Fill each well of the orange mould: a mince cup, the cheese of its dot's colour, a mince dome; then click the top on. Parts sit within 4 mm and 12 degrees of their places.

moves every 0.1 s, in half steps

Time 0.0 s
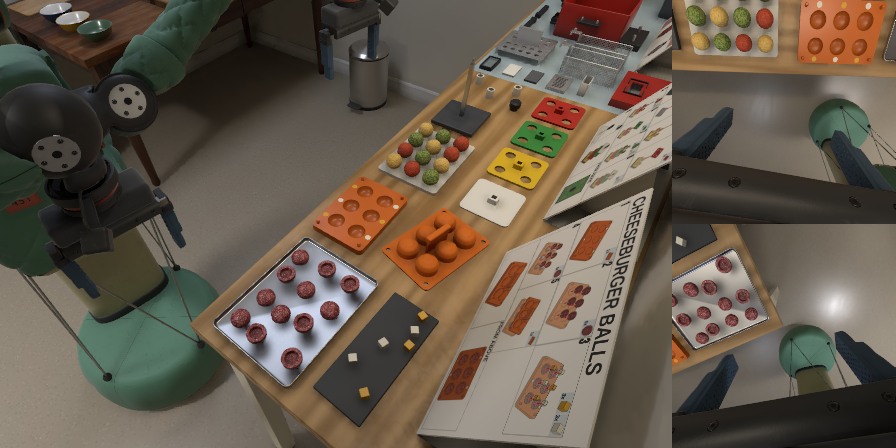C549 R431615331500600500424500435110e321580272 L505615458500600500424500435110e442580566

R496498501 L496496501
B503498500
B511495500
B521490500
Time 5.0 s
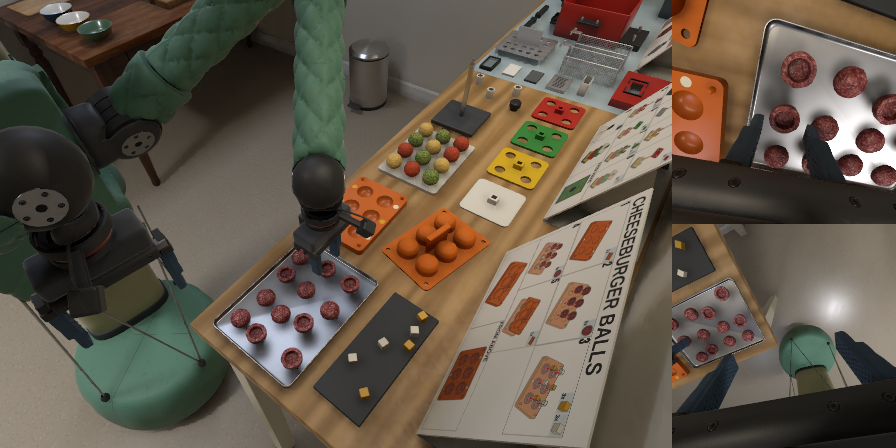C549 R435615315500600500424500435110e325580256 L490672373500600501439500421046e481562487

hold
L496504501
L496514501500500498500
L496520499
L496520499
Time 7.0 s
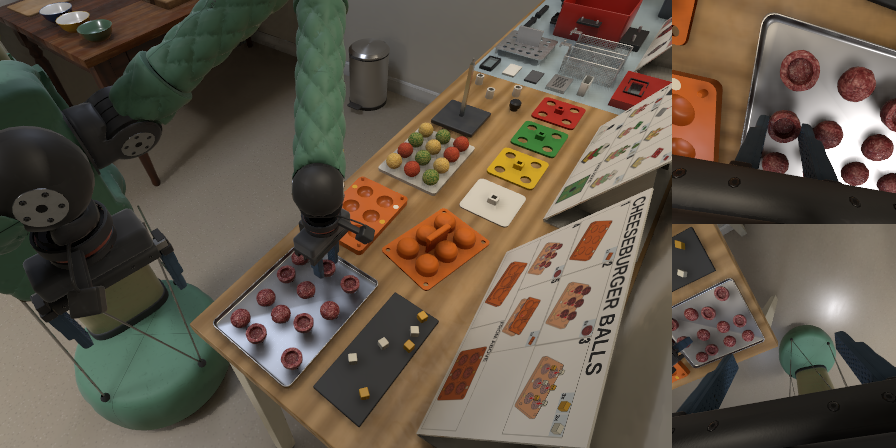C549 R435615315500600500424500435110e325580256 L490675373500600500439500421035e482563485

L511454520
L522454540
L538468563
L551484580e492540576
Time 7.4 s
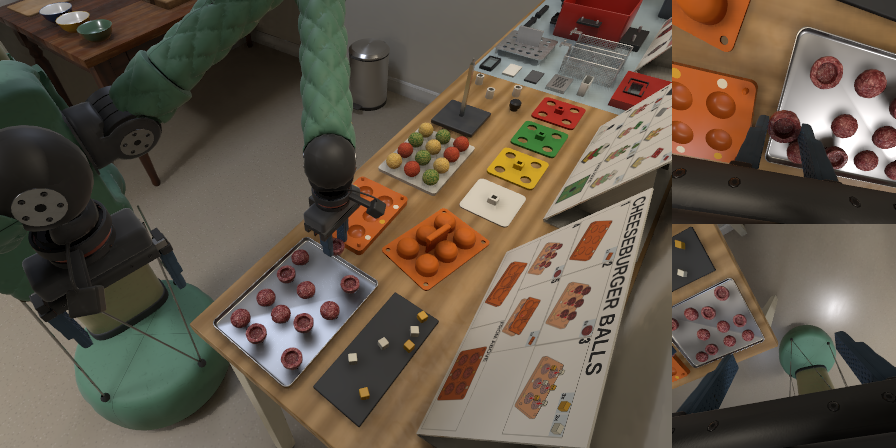C549 R435615315500600500424500435110e325580256 L496668382500600500439500421035e479566497

L557494587e492546576
L557496587e491548572
L557496589e489550571
L557496589e485548565
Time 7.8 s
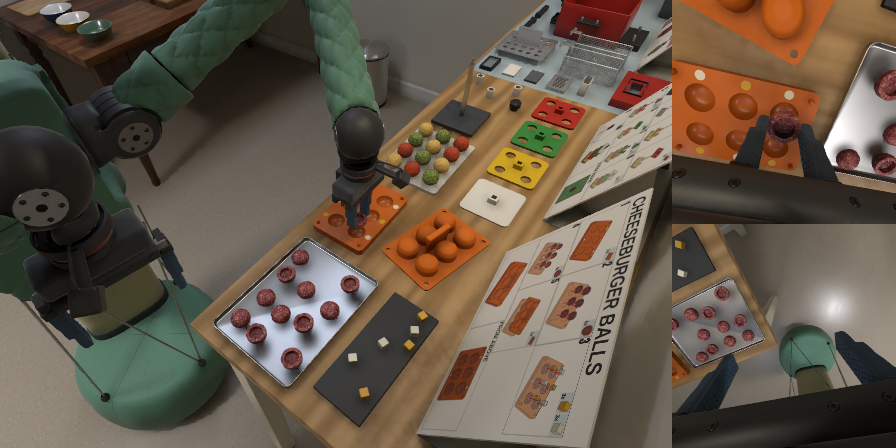C549 R435615315500600500424500435110e325580256 L508668400500600500439499421035e476576516

L557496589e482542560
L556498585e481530548
L548502575e484518535
L541506564e487512524
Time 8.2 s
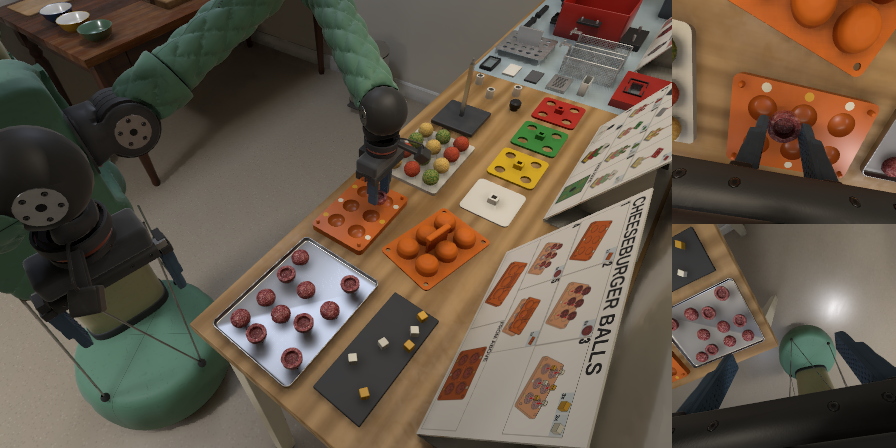C549 R435615315500600500424500435110e325580256 L520669416500600499439499421035e471583528

L525512543e497510511
L514516523
L504510509
L499502504
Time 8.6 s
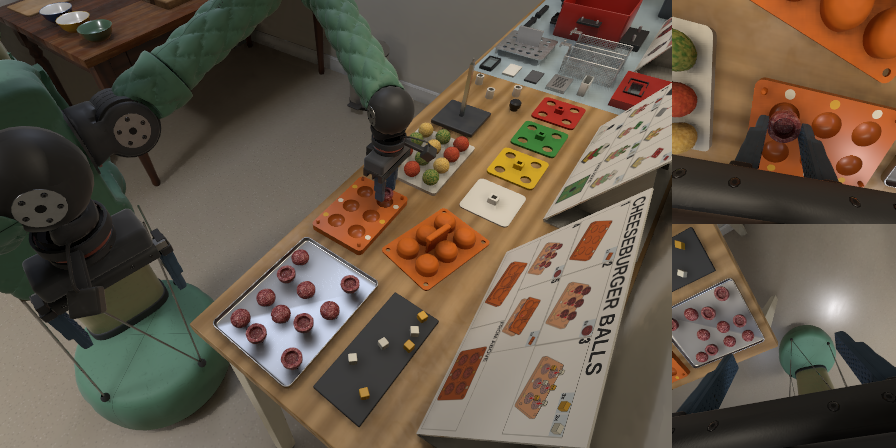C549 R435615315500600500424500435110e325580256 L523672420500600500439500421035e469584531

hold
hold
hold
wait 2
L496496499
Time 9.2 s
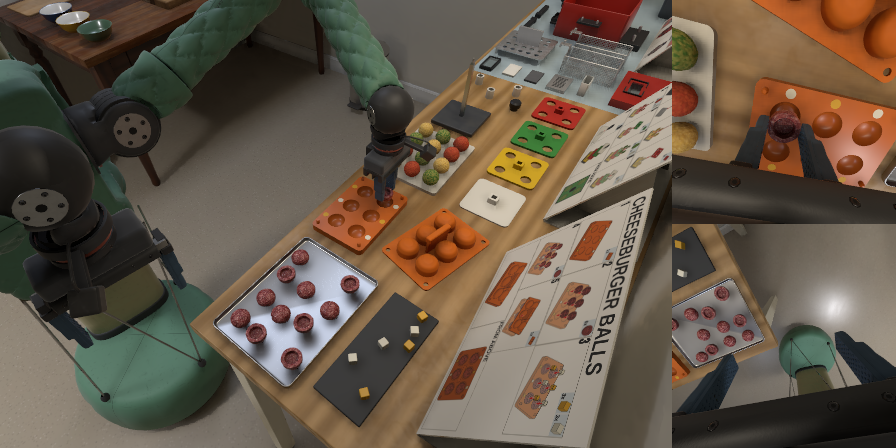C549 R435615315500600500424500435110e325580256 L523672420500600500439500421035e469584531

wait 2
L498496500
hold
L498500500
L498510499
L498518499
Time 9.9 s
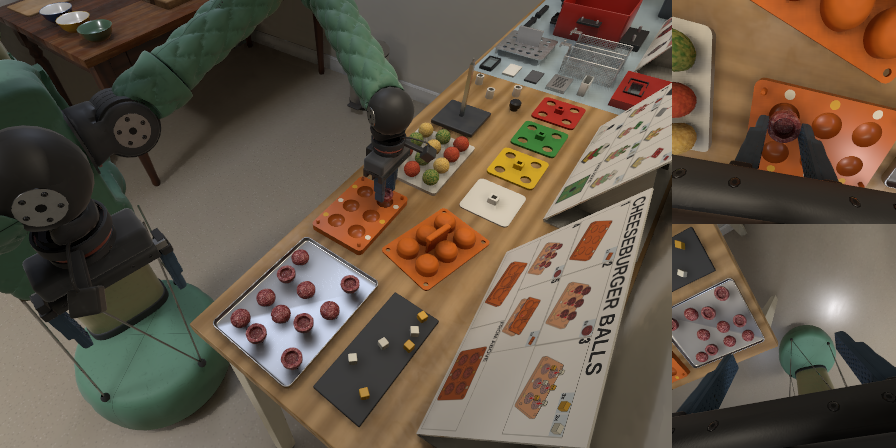C549 R435615315500600500424500435110e325580256 L523673420500600500439500421035e470585531

L498522500
L498516500
L498508500
L498500500500500498511
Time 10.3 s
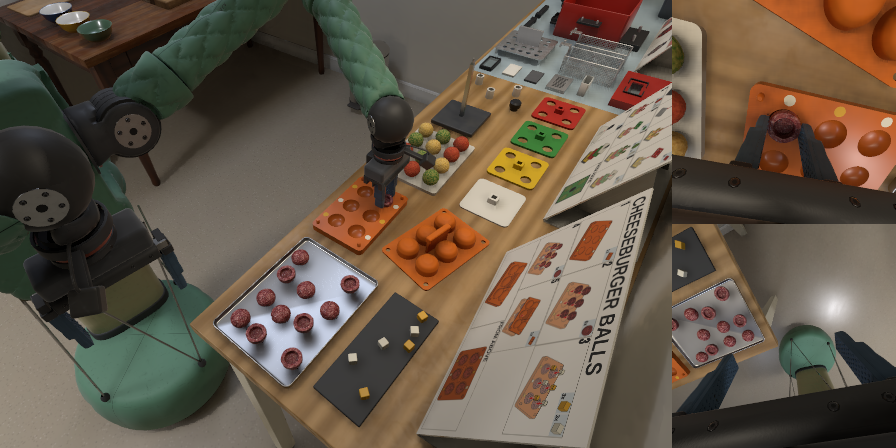C549 R435615315500600500424500435110e325580256 L523677420500600500439500421035e471586530

L496498501
hold
hold
hold
hold
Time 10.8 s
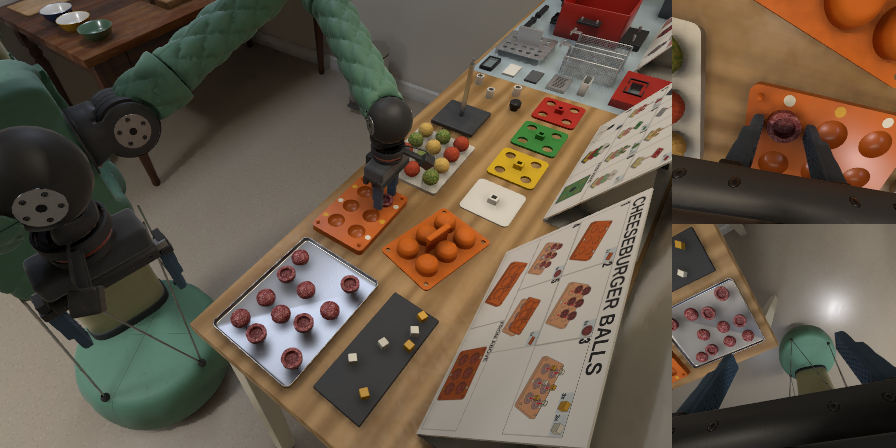C549 R435615315500600500424500435110e325580256 L523677420501600500439500421046e471586530

L498480500
L495464497
L488456476
L477462450
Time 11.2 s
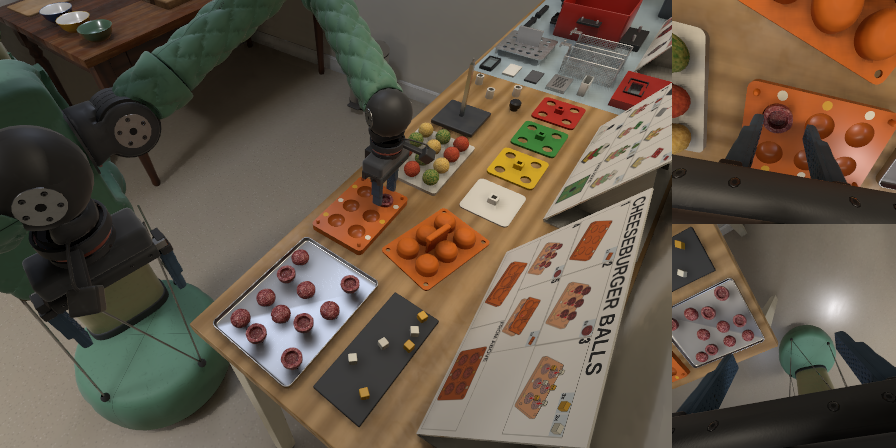C549 R434615315500600500424500435110e325580256 L522671417501600500439501421046e470585530

L472476429e547522455
L468488421e549510442
L467496418e544482427
L464494414498500500500e536456413
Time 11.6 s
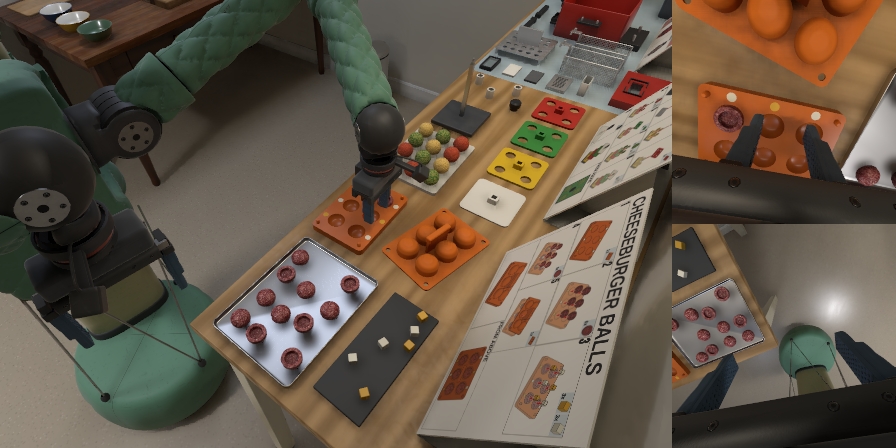C549 R435615315500600500424500435110e325580256 L516669400501600501439501421046e478585520

L460496407
L460496405
L458496399e534462390
L461496401
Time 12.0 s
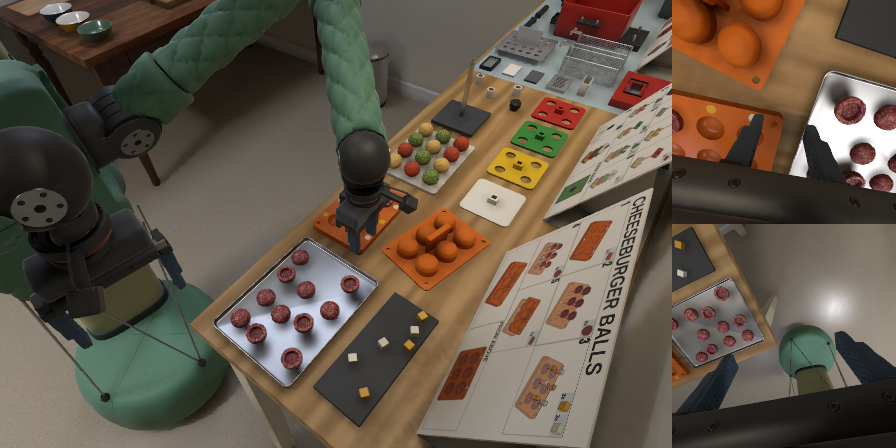C549 R435615314500600500424500435110e325580256 L508669380500600501439501421046e483574501

L462498406
L467500418
L474506436
L482512459
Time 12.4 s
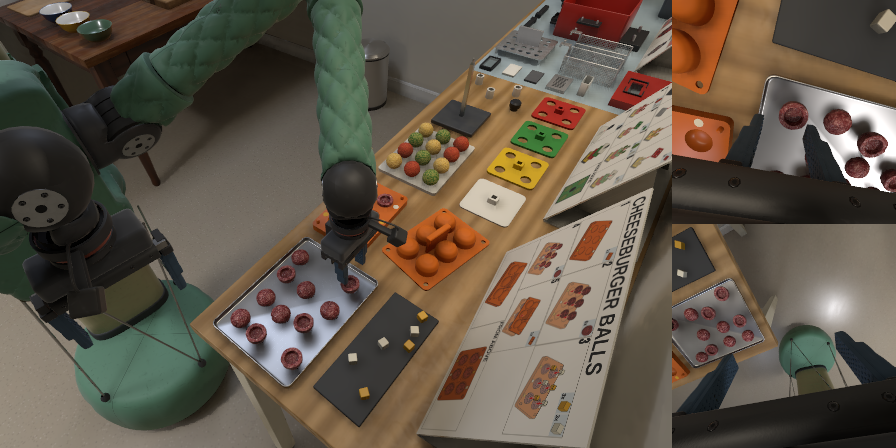C549 R435615315500600500424500435110e325580256 L502670365500600500439500421046e486567483

L488512478
hold
hold
hold
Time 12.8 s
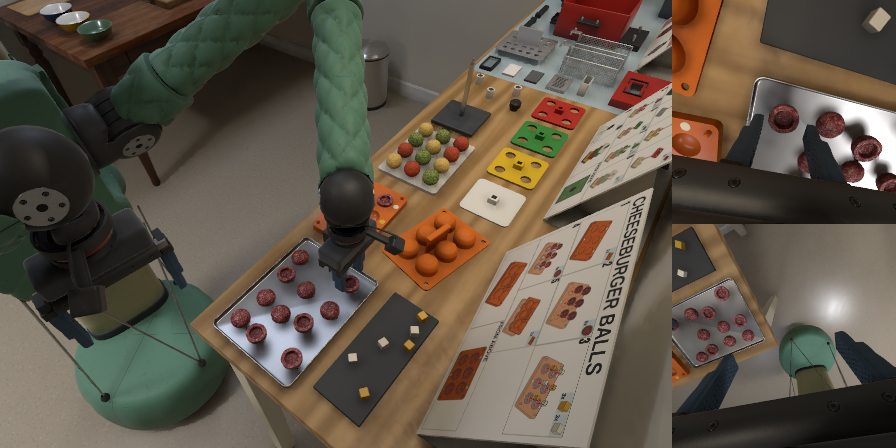C549 R435615315500600500424500435110e325580256 L501672363500600500439500421046e486566479

hold
L498506500
L500514500
L500520500
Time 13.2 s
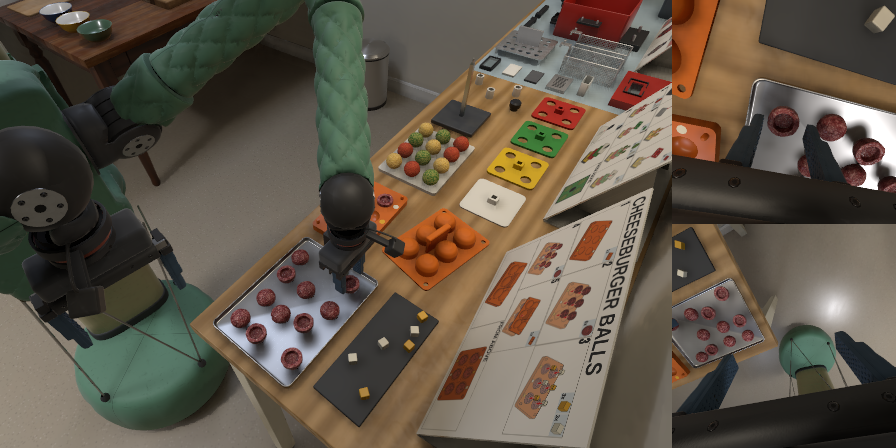C549 R435615315500600500424500435110e325580256 L501674363500600500439500421046e487567479

L498518500
L498512500
L498504500
hold
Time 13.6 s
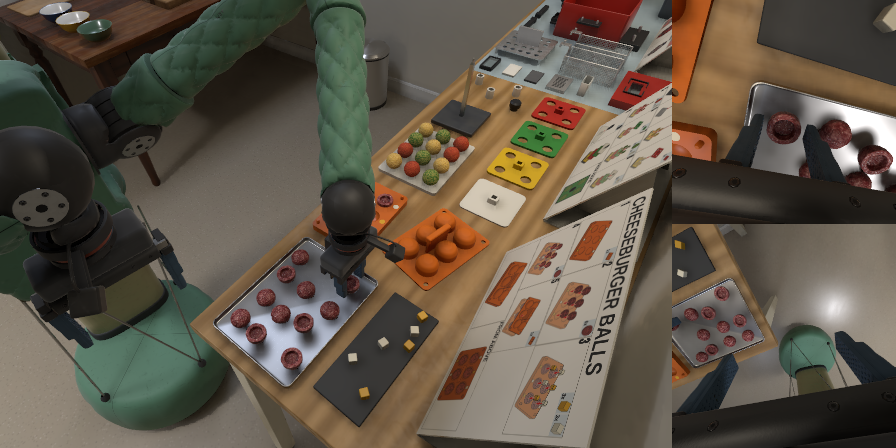C549 R435615315500600500424500435110e325580256 L501677363500600500439500421046e487568478

hold
L496496501500500500487
hold
hold
hold
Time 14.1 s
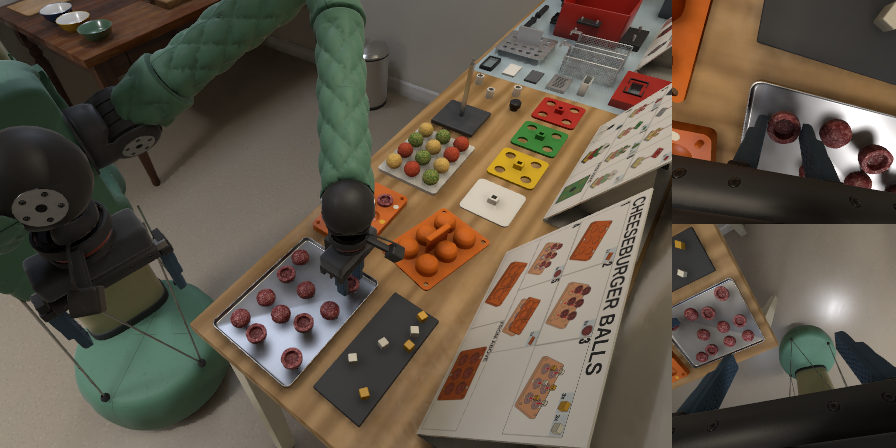C549 R435615315500600500424500435110e325580256 L501677363500600500439500421036e488568478

hold
L498496500500500500495
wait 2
L496478501
L498462507
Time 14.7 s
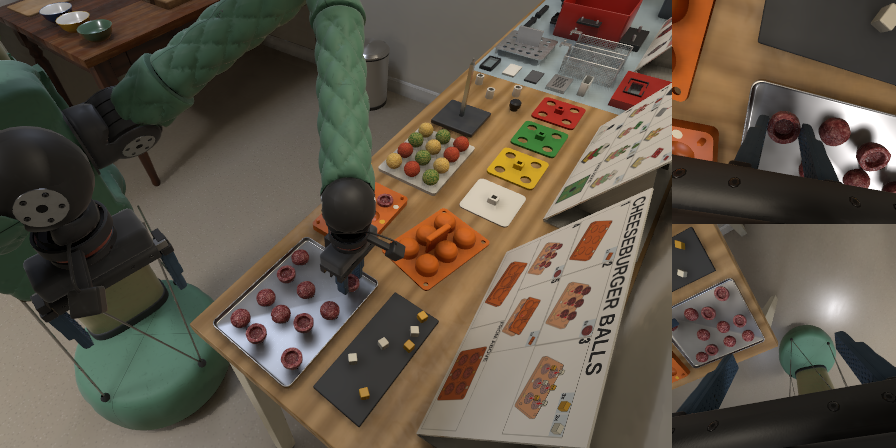C549 R435615315500600500424500435110e325580256 L501675363500600500439500421035e487568478

L501452531
L507458562
L513470592
L514486606
